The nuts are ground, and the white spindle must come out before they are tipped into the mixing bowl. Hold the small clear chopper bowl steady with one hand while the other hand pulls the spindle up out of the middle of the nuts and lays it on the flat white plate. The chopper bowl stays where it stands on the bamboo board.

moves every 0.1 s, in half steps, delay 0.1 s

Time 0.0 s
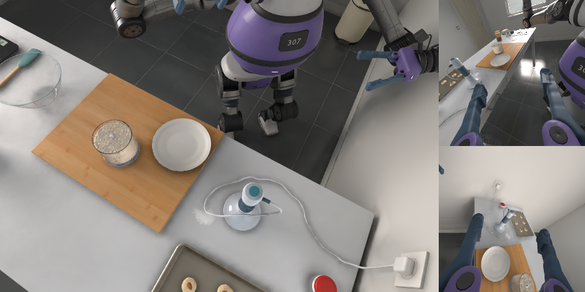C565 R497599375548531418423471444100e434653430 L609644376404529501501499600100e681678435

hold
R500504500 L500504500
R500516500e500516500 L500516500e500516500
R500532500e500532500 L500532500e500534500
R499544499e500544500 L500546500e500544500
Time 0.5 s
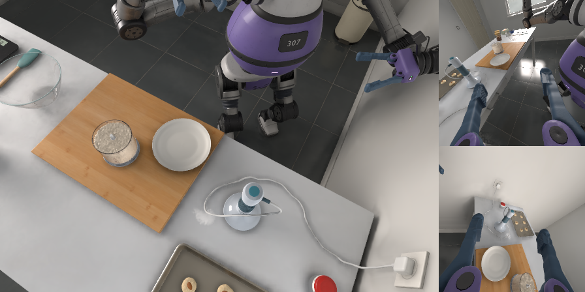C565 R497603375548531418423471444100e434657430 L609648376404529501501499600100e681682436

R499552499e503554497 L500552500e500548503
R500550500e503552497 L500550500e500546503
R501542501e500542500 L500542500e500540500
R501538501e499538501 L500538500e500538500
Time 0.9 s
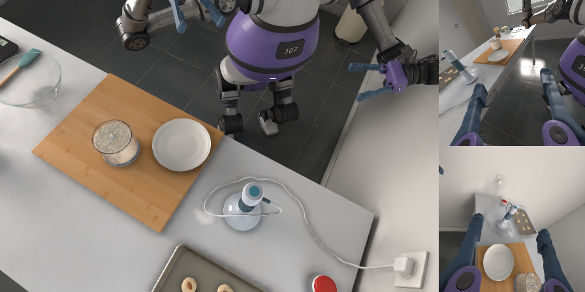C565 R496613375548531418422471444100e434666429 L609658376404529501501499600100e681690436

R500538500e500538500 L500538500e500538500
R500538500e500538500 L500536500e500538500
R500536500e499536501 L500536500e499538499
R500528500e497526503 L500528500e500532494
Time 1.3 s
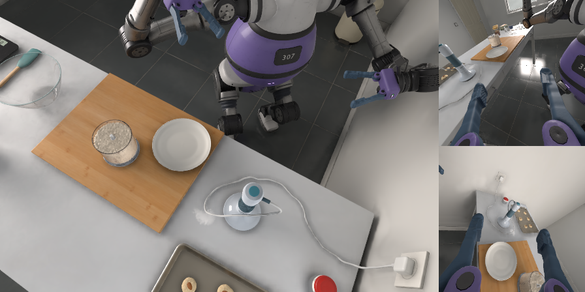C565 R497622375548531418423471444100e434676429 L609667376404529501501499600100e681701436

R500514500e497512503 L500514500e500518494
hold
hold
hold
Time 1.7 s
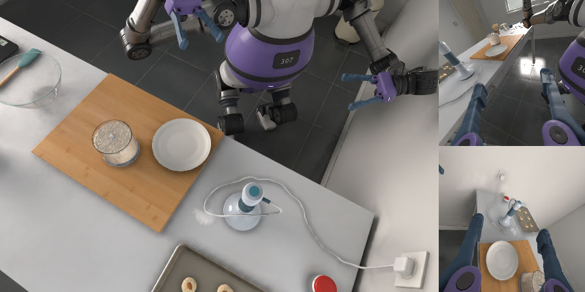C565 R497624375548531418423471444100e434677430 L609669376404529501501499600100e681703435

hold
R499510487500504497496
R497520473502508496487
R496534455500510494500
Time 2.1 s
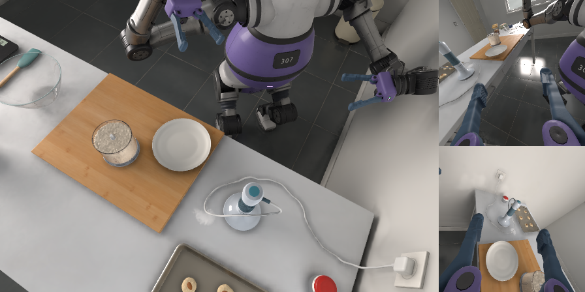C565 R496626372546531417420473446092e434679430 L609669376404529501501499600100e681703436

R494544440500514492484
R492552426500520489500
R491558419502522487488
R492562418502522487500
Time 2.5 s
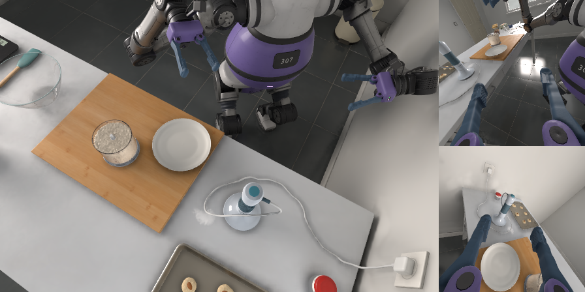C565 R495636359538529412413479455072e436686430 L609669376404529501501499600100e681703436

R489562417502524487489
R489560417502524487500
R489560417502522487490
R485560416503522489500e493482498
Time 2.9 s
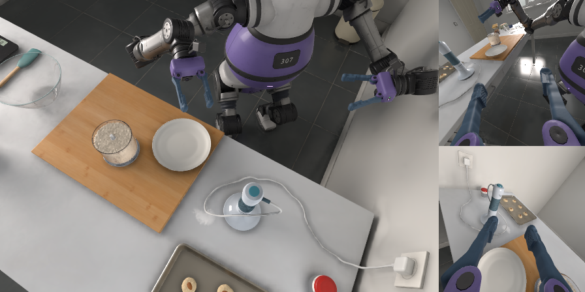C565 R493651338524527407404489472043e437690431 L609669376404529501501499600100e681703436

R481558417505522490491e492466491
R476556418507522490500e492454486
R471554421507522490494e503462473
R466550425509520492500e516494461
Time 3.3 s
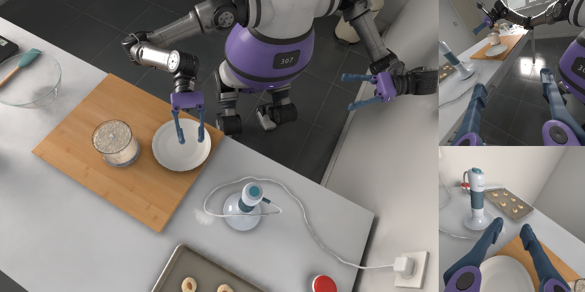C565 R488664320510531406401497488028e436681427 L610669376404529501501499600100e681703435

R466546431512518495494e529526452
R465542432513516496500
R463540433514516495496
R459540435516516496500
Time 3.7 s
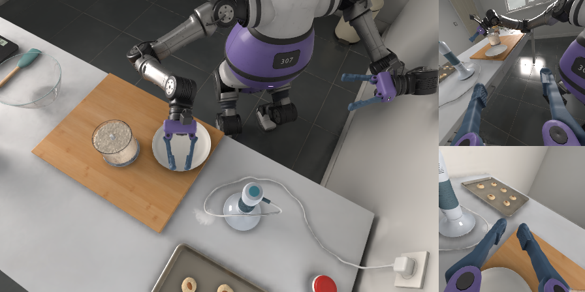C565 R480674304500540408400502501018e443688416 L609669376404529501501499600100e681703435

R457540436517516498495
R453538437517516498500
R452536439519516497497
R452536439520516498500
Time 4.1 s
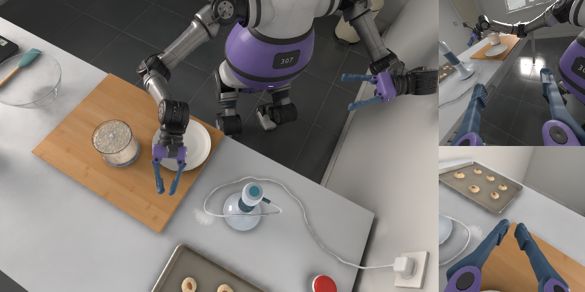C565 R470682290491553415401503513010e453690405 L609669376404529501501499600100e681703436

R452536439520514498500
R452534439517514498500
R452534439517516498491
R457532444517514498500
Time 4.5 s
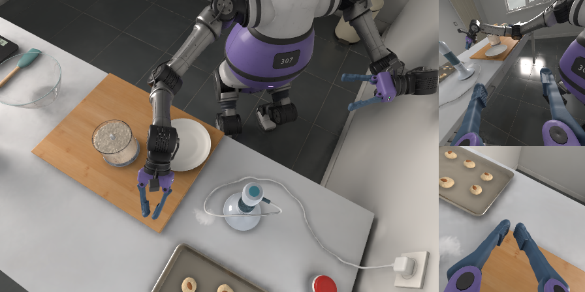C565 R461690278484563424403502522005e462687395 L609669376404529501501499600100e681703436

R464528452516512499500e560436447
R470520462511510500500e553432460
R477512475507508499500e545438469
R486506488
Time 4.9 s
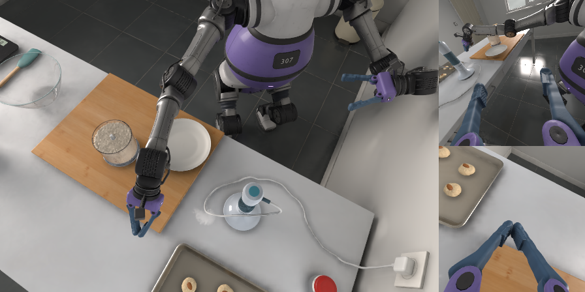C565 R453696268479572434405500531000e478671382 L609669376404529501501499600100e681703435

R493498495500502500500
hold
hold
R500500500
hold
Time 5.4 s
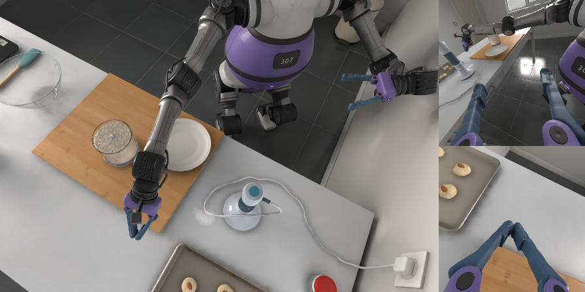C565 R453696267478572434405500532000e479669382 L609669376404529501501499600100e681703435

Re494492500
hold
Re490488501 L500500500
hold
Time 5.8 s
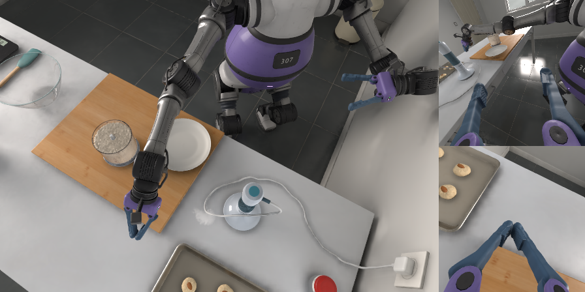C565 R453696267478572434405500532000e478667382 L609669376404529501501499600100e681703435

hold
hold
hold
R500516500
R500534500
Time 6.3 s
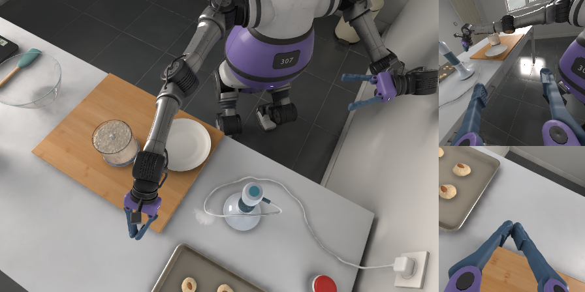C565 R453696267478572434405500532000e477668382 L609669376404529501501499600100e681703435

R499546501
R499550501
R500542503
R504532507
